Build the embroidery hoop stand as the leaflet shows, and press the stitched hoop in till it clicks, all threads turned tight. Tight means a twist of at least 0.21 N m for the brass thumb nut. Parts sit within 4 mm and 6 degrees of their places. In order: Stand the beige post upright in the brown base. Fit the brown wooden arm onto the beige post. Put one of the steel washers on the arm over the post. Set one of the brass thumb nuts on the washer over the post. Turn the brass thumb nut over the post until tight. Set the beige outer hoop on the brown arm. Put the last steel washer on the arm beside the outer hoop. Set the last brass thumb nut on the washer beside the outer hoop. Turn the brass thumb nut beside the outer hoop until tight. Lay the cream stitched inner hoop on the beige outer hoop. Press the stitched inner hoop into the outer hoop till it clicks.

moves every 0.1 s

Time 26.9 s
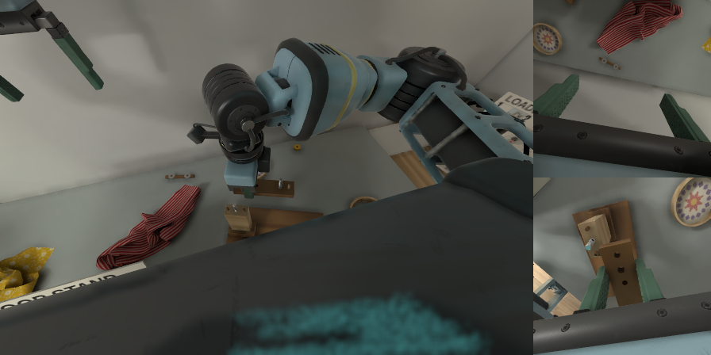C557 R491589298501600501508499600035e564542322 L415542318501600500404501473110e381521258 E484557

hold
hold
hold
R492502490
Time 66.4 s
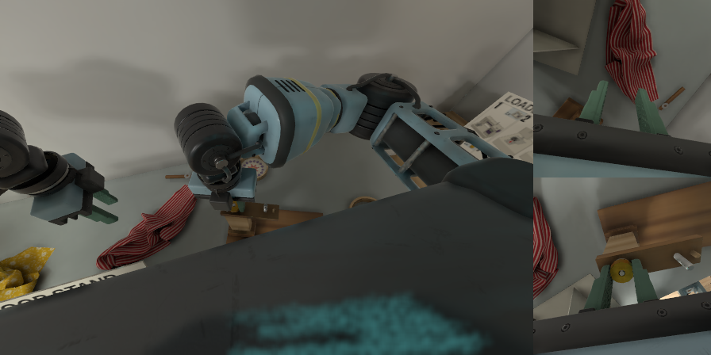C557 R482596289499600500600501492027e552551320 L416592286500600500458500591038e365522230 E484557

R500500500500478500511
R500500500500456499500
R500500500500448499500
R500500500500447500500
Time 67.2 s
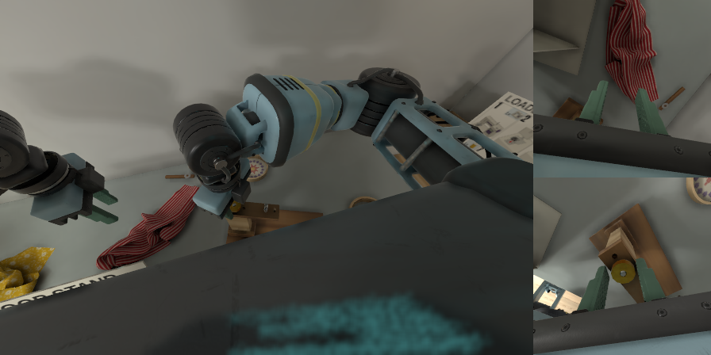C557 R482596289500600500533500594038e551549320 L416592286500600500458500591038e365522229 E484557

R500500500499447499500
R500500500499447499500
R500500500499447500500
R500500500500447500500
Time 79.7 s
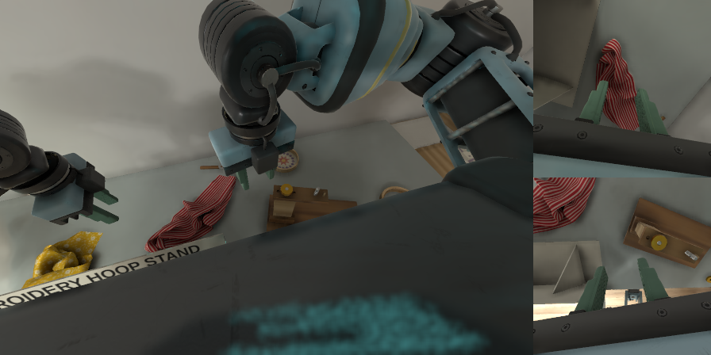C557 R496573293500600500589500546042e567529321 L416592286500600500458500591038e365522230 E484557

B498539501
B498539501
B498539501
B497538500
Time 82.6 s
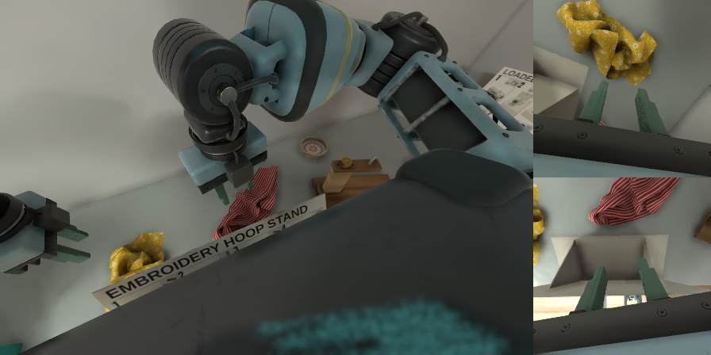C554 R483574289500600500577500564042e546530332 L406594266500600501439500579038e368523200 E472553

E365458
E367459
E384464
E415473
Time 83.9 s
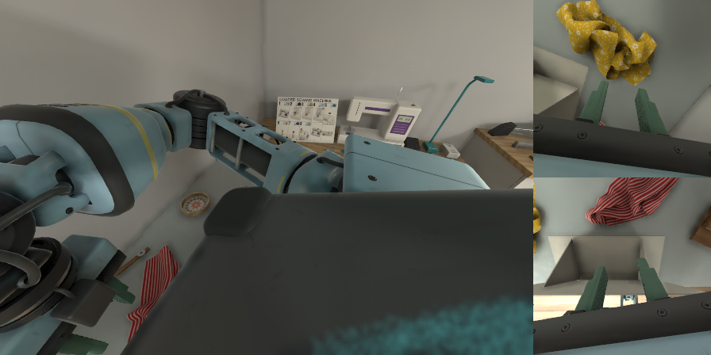C540 R448579264500600500511500599049e467536336 L405599190500600501402500518038e422529116 E430540

R516492546500488500500
R517492550500487500500
R517493551500486499500
R518495552500486499500
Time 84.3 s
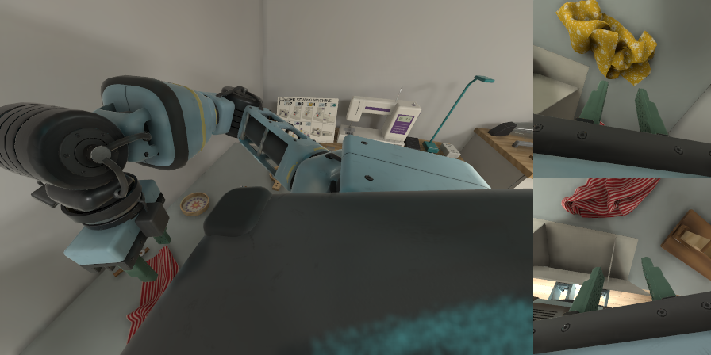C541 R455575285500600499490501600052e485538352 L405599190500600501402500518038e421529116 E430540

R518498551500486500500
R519500552501486500500e557505525
R520502551501486499500
R520505551500486499500
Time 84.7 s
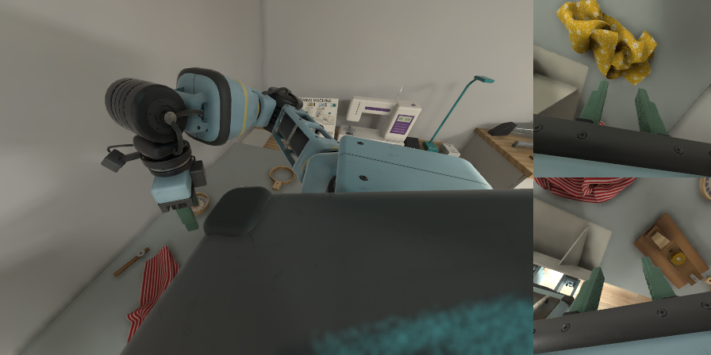C541 R464576308500600500470500595052e510542363 L405599190500600501402500518038e421529116 E430540

R520509551500486500500
R520510549500486500500
R521513548501486500500
R521516547501486500500
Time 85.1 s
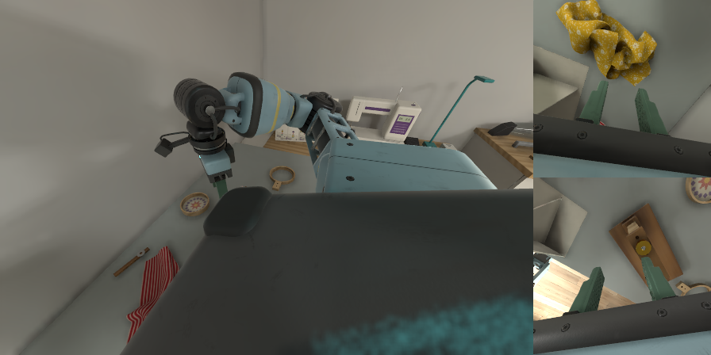C541 R473581329500600500451500587052e536545365 L405599190500600501402500518038e421529116 E430540

R521519547500486500500
R521521547500486500500
R521522545500486500500
R521524543500486500500
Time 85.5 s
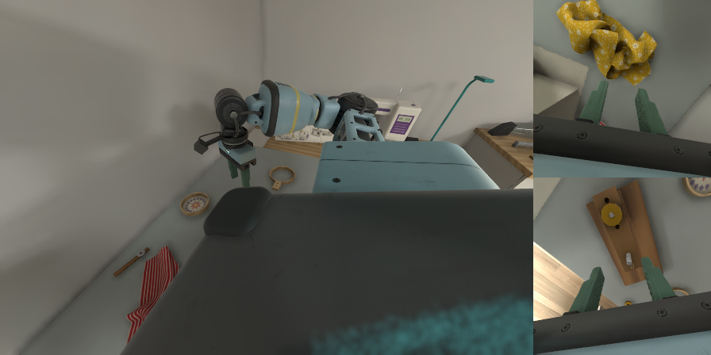C541 R482591349500600499434501575052e556544361 L405599190500600501402500518038e421529116 E430540

R521526542500486500500e530497489
R521528542501486500500e524499490
R521529541501486500500e521499491
R521530540500486501500e514499493
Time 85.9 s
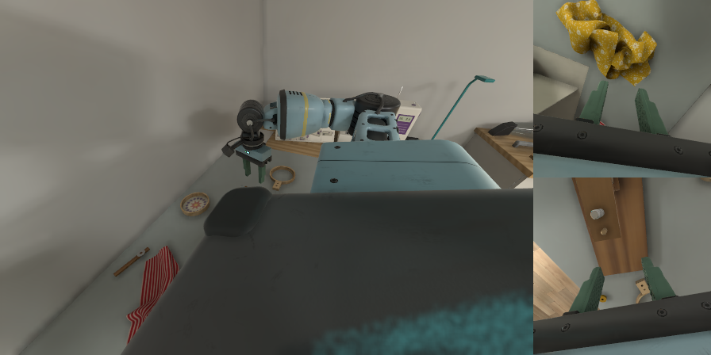C541 R492603368500600500420500560052e567543357 L405599190500600501402500518038e421529115 E430540

R521532540500486500500
R521533539501486500500
R521535537501486500500
R521535536500487501500
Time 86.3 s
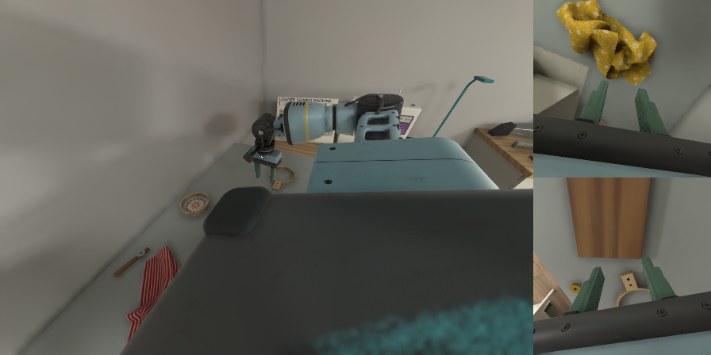C541 R501618384500600500409500542052e570543356 L405599190500600501402500518038e421529116 E430540

R521535536500490501500
R520536535501494500500
R520537534501497500500
R519537532
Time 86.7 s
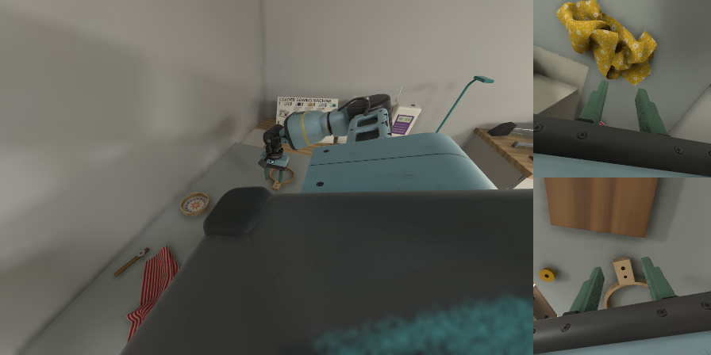C541 R510634399500600500406500535052e566544357 L405599190500600501402500518038e421529116 E430540

R516532526
R512524519
R507513510
hold
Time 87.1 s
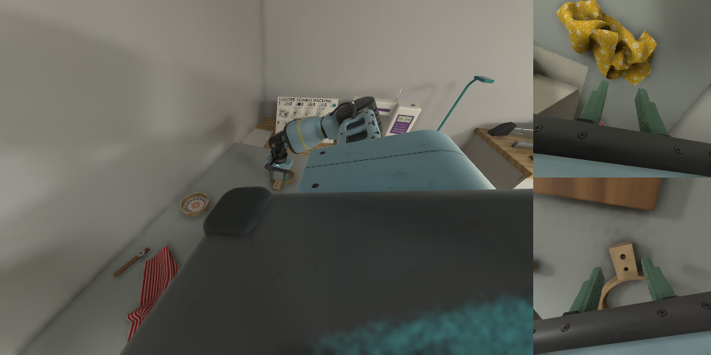C541 R515643406500600500406500535052e561547360 L405599190500600501402500518038e421529116 E430540

R500500500
hold
R499501500
R498508500
R497515501500500499500
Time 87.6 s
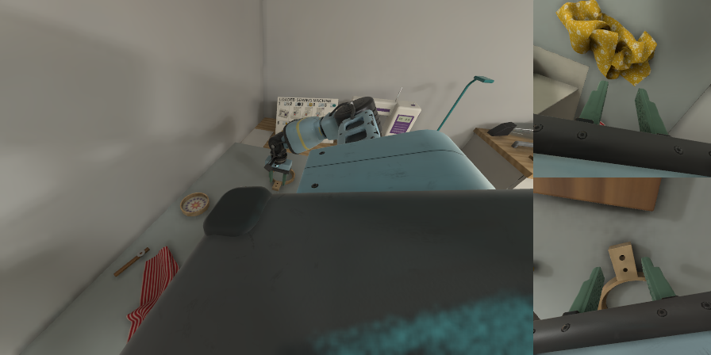C541 R514644406500600500406500535052e560547360 L405599190500600501402500518038e421529116 E430540

R498517501
R499515500
R500508500
hold
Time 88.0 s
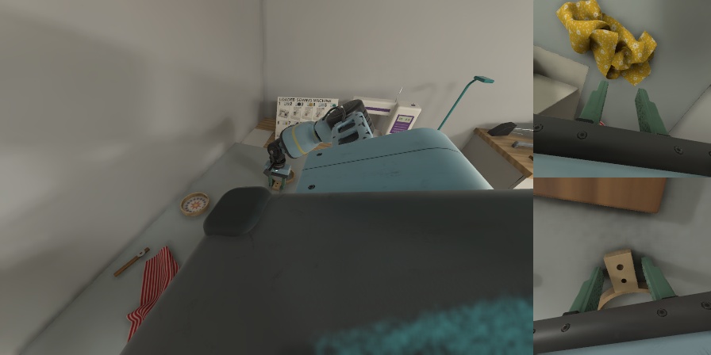C541 R514650406501600500406501535052e557549361 L405599190500600501402500518038e421529116 E430540

R500500500
R500500500500500500464
hold
hold
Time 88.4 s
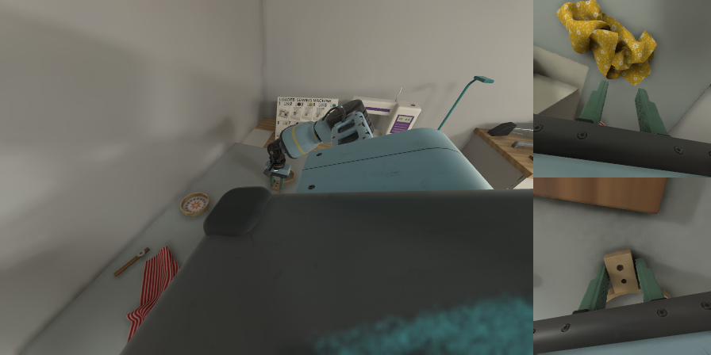C541 R514650406501600500406501535031e557549361 L405599190500600501402500518038e421529116 E430540

hold
hold
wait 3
R499489498
R497476494
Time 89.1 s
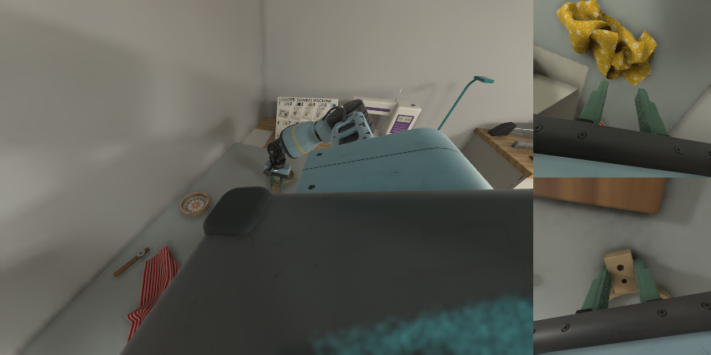C541 R514649406501600500406501535031e558549361 L405599190500600501402500518038e421529116 E430540

R493467486500503500500
R490464478500506500500e522491491
R486461473499507500500e520494491
R484461469499507500500e517496492
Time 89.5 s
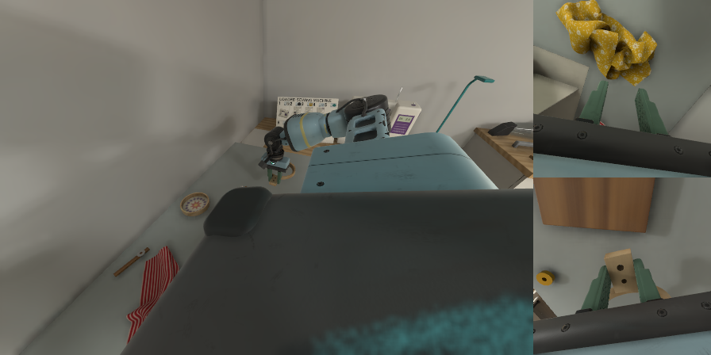C541 R510633398500600500409500541031e567545357 L405599190500600500402500518038e421529116 E430540

R483461468499508500500e513493493
R483462468499508500500e509495495
R483463466499508499500
R481462466500508500500
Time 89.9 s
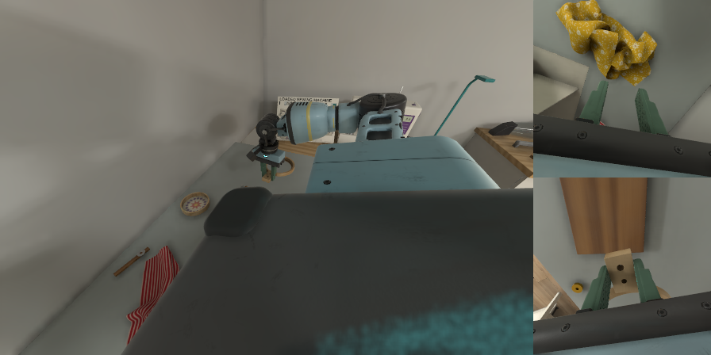C541 R502615383500600500415500552031e571542355 L406598190500600501402500518038e422528115 E430540

R481465466499508500500
R480465466499508500500
R480466465499508500500
R481468465499507500500
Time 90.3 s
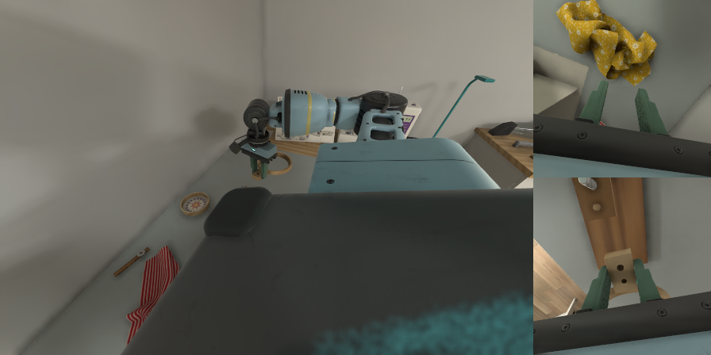C541 R494600368500600499422501562031e570542356 L406599190500600501402500518038e422528115 E430540

R483474471500505500500
R487481478500503500500
R493490488
hold
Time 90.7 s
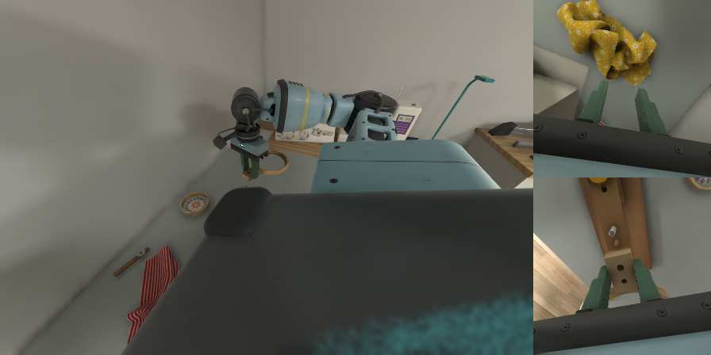C541 R488591359500600499425501566031e565543358 L406599190500600501402500518038e422528116 E430540

hold
hold
hold
R494502493
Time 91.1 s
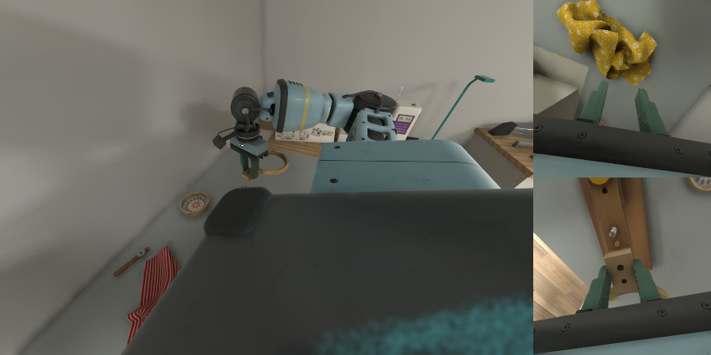C541 R488591359500600499425501566031e565543358 L406599190500600501402500518038e422528115 E430540

R489503485501501500500
R488504483
R490504486
R494504492
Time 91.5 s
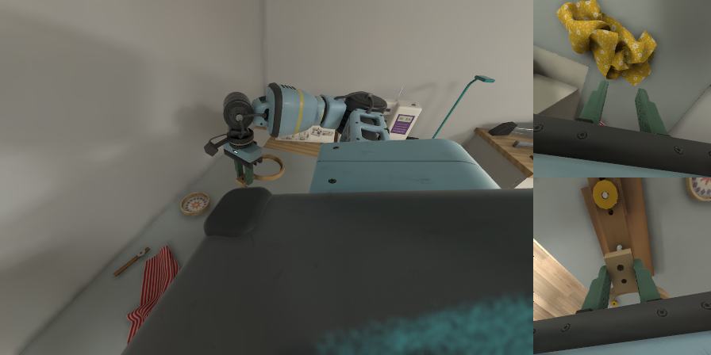C541 R483593352500600500426500567031e560544360 L406599190500600501402500518038e422528116 E430540

R498503498
R500504500
R500505500
R500506500
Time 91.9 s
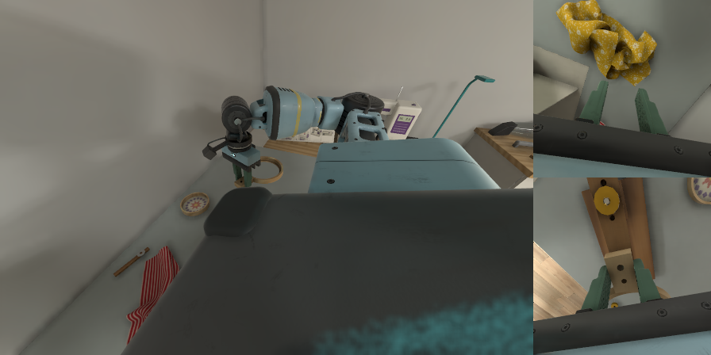C541 R483595352500600499426500567031e560544360 L406598190500600501402500518038e422528115 E430540

R500506500
hold
hold
hold
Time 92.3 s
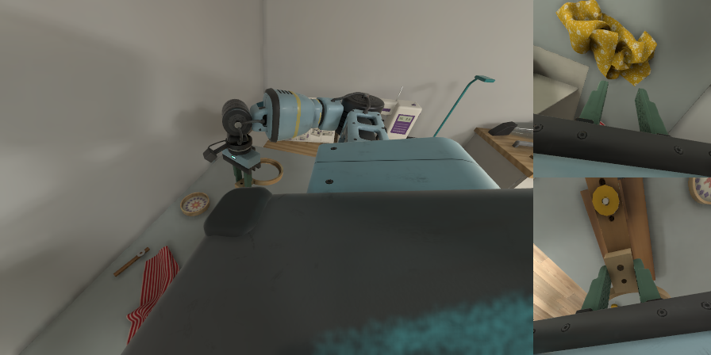C541 R483596352500600499426500567031e560544360 L406598190500600501402500518038e422528115 E430540

R500507500
R500513500
R500515500
R500513501
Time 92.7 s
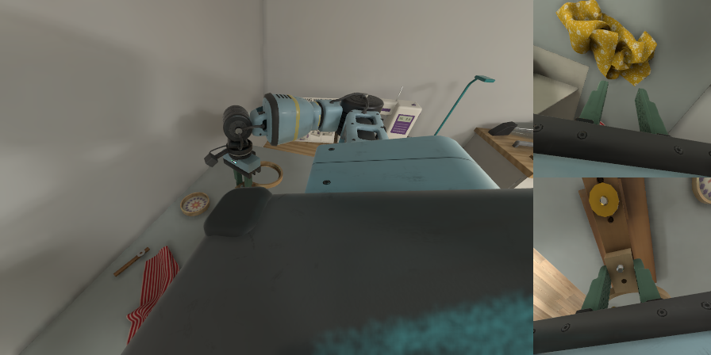C541 R483601352500600499426500567031e560544360 L406599190500600501402500518038e422528115 E430540

R500509500
R500503500500501500521
hold
hold
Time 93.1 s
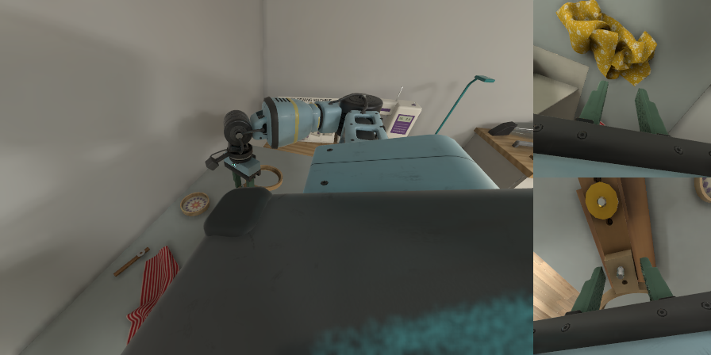C541 R483603352500600499426500567052e560544360 L406599190500600501402500518038e422528115 E430540

hold
R500500500
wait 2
R500484500500499500500
R499467499
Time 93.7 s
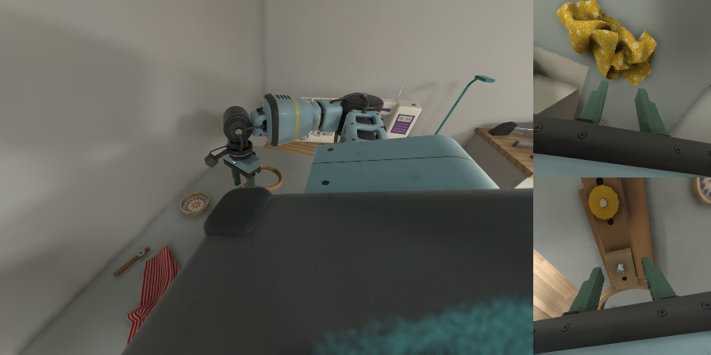C541 R483598352500600499426500567052e560544360 L406598190500600501402500518038e422528115 E430540

R494459497500499500500
R487461495500499500482
R480471493
R475482492500499499500
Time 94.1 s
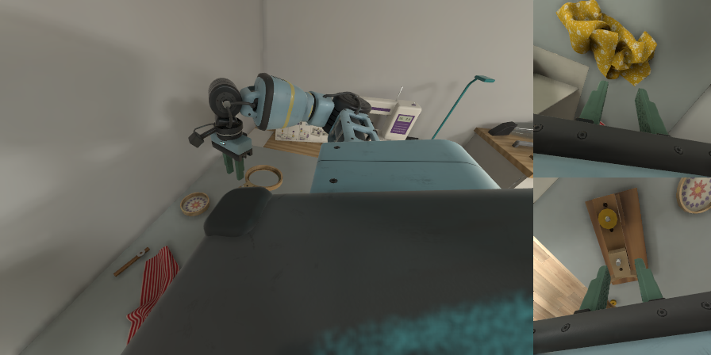C541 R476584349500600499425500566034e553545363 L406599190500600501402500518038e422528115 E430540

R471492490500498499500e463501509
R466499488501498500500e461501506
R461506486
R458515484500498500500
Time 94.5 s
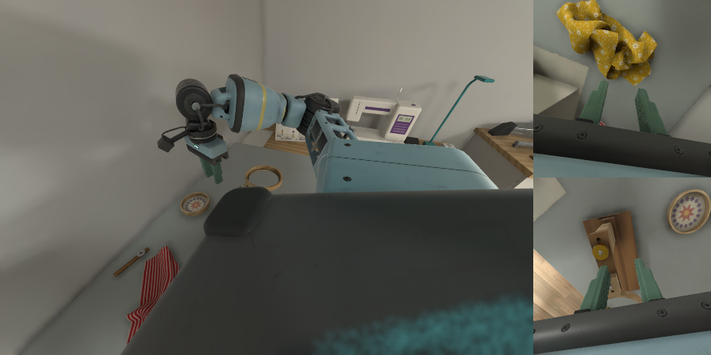C541 R461585344500600500423500564034e535546365 L405599190500600501402500518038e421529116 E430540

R455520485500498500500
R456524485500498500500
R456527485500498500500
R457530485500498501500
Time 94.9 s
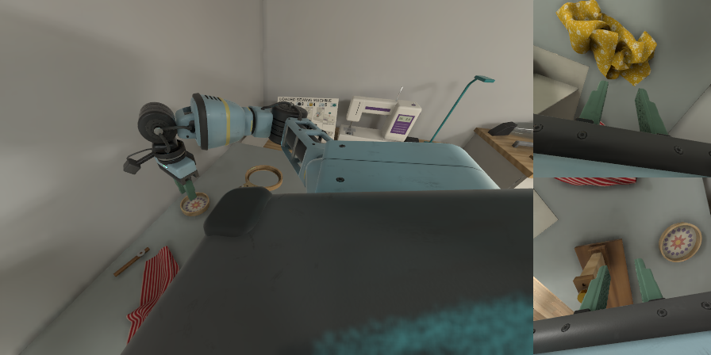C541 R441596337501600500421501562034e515551364 L405599190500600501402500518038e421528116 E430540

R458531485500498501500
R460532486501498500500
R460533486501498500500e463511485
R461535487500498501500
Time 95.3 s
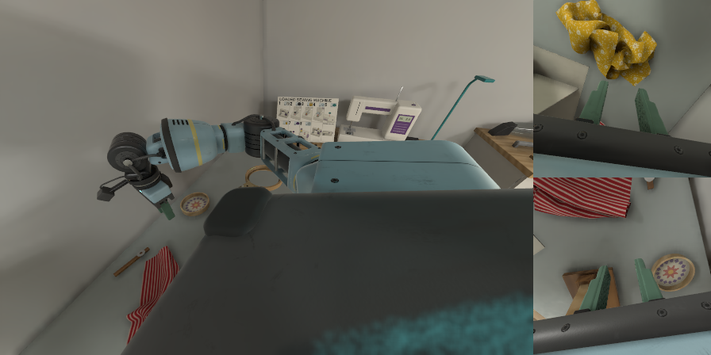C541 R424610331501600500420501559034e498557358 L406599190500600500402500518038e422528116 E430540

R461535488500498501500
R463536488500498501500
R463537487
R463538488
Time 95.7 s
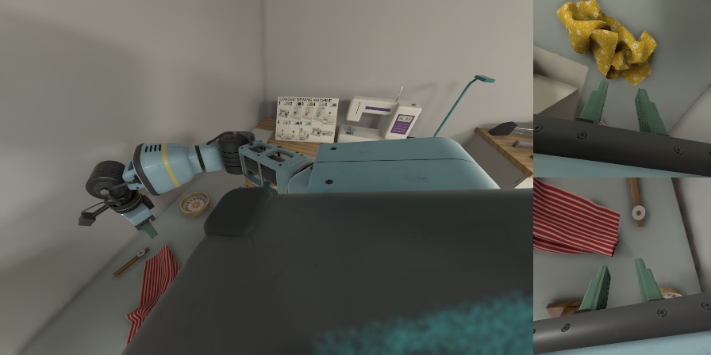C541 R408626325501600500418501558034e483563349 L406598190500600501402500518038e422528115 E430540

R465539489
R467539490
R474533492
R482525495
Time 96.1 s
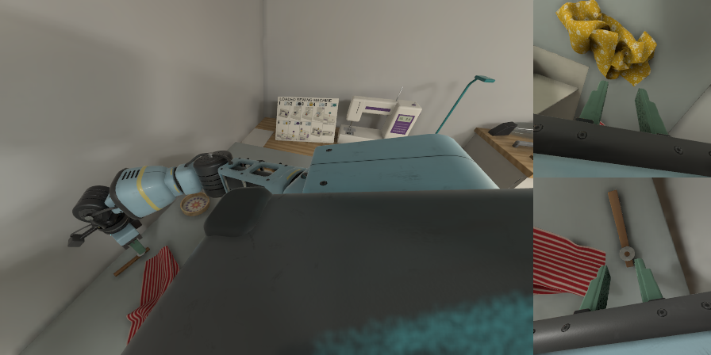C541 R395641321501600500418501558034e470570335 L406599190500600501402500518038e422528116 E430540

R491515498
hold
hold
hold
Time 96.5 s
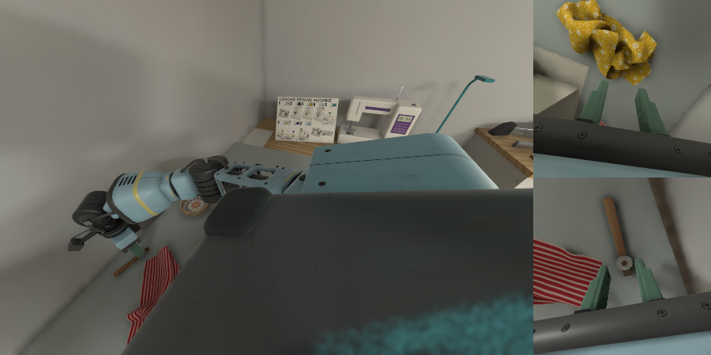C541 R394644321500600500418500558034e468572332 L406598190500600501402500518038e422528115 E430540

R499506502500499500500
R499513503
R499514502
R500511501
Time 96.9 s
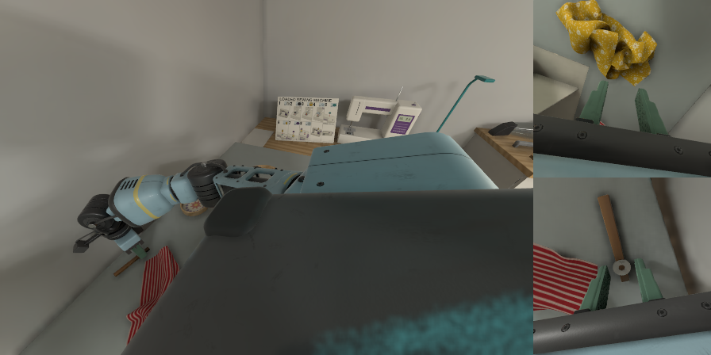C541 R393648322500600500418500557034e468574330 L406599190500600501402500518038e422528115 E430540

R500507500
hold
hold
R500499501500500500476
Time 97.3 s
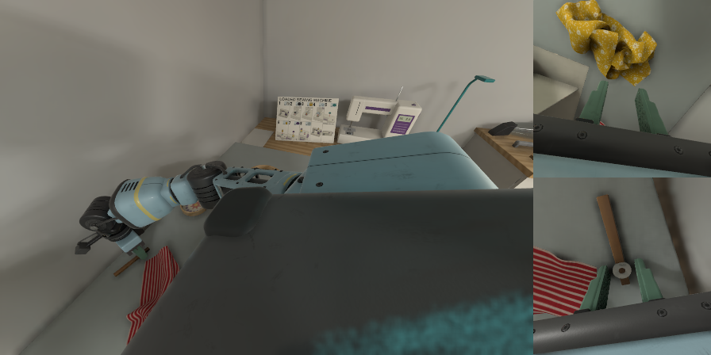C541 R393650322500600500418500557033e467575329 L406598190500600501402500518038e422528115 E430540

hold
R500500500
hold
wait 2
R502490501500499500500
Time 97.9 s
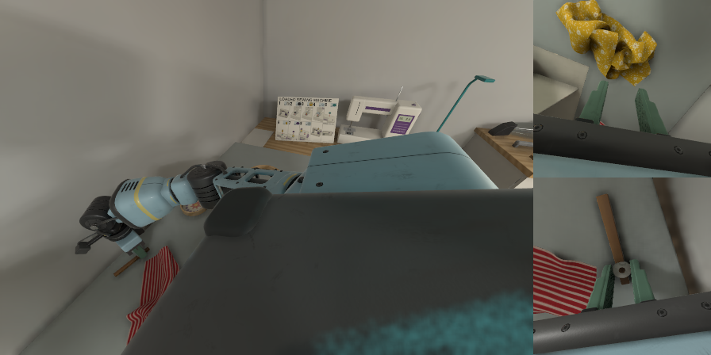C541 R393649322500600500418500557023e468574329 L406598190500600501402500518038e422528115 E430540

R505480503
R513473508500498500500
R524471513500496500500
R531467518500495500500
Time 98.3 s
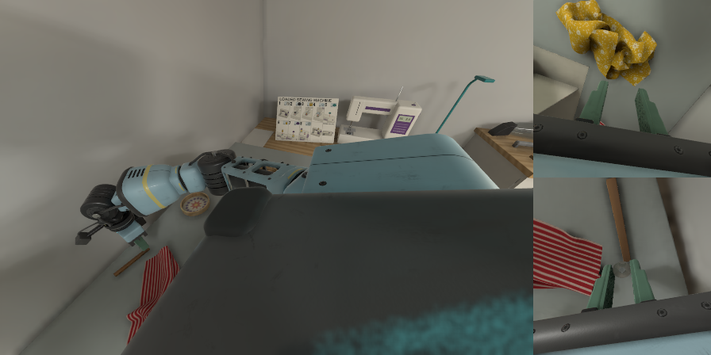C541 R399639325500600501416499554023e474570339 L406599190500600501402500518038e422528116 E430540

R536465519500494499500
R538465519499494499500
R539465519499494499500
R540466518500494499500
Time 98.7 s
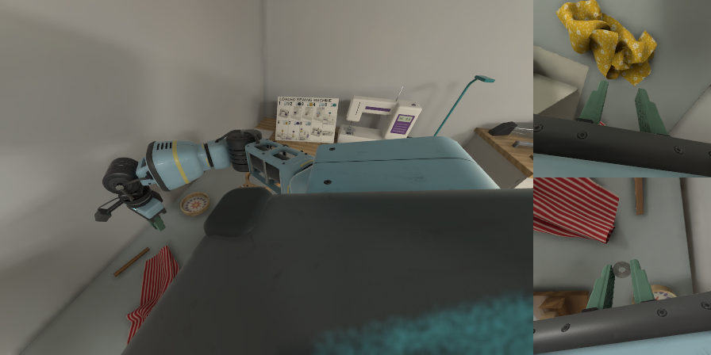C541 R415624333500600500411500546023e490563353 L406599190500600501402500518038e422529115 E430540

R541467518500494500500
R542468518500494500500
R543470517500494499500
R544470517499494499500
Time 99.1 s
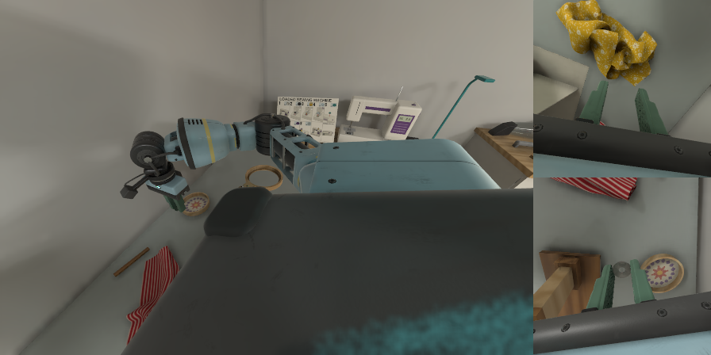C541 R433610341499600501408499538023e508556362 L406599190500600501402500518038e422529115 E430540

R545471516499494499500
R545473516500494499500
R546475516500494500500
R548477515500494500500
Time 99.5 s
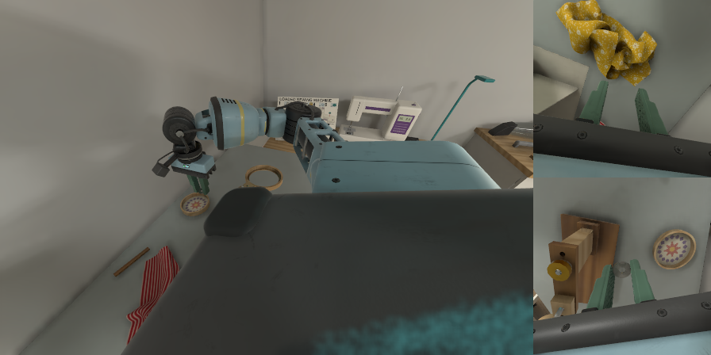C541 R453598348499600501405499530023e528550365 L406599190500600501402500518038e422529115 E430540

R549479513499494499500
R549482512499495499500
R547486511500495499500
R537494508500496500500
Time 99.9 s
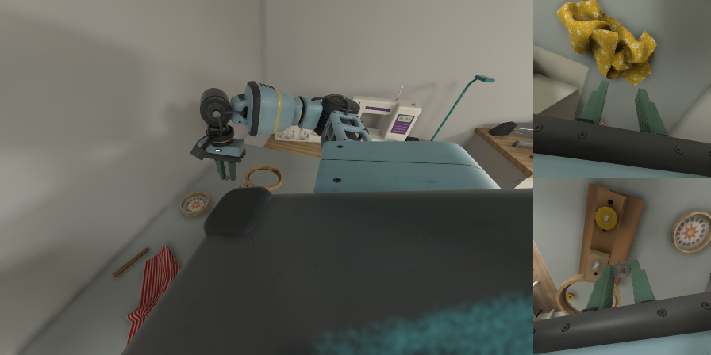C541 R474590353500600501402499522023e550546363 L406599190500600501402500518038e422529115 E430540

R526501504500497500500
R513503501
hold
hold
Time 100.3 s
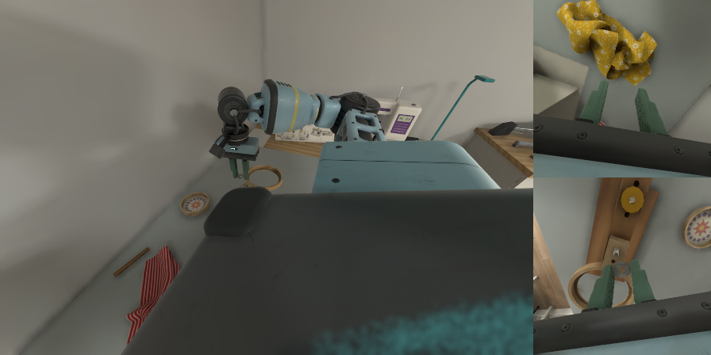C541 R481590354499600501402499519023e558544361 L406599190500600501402500518038e422529115 E430540

hold
hold
R502504495
R503508491
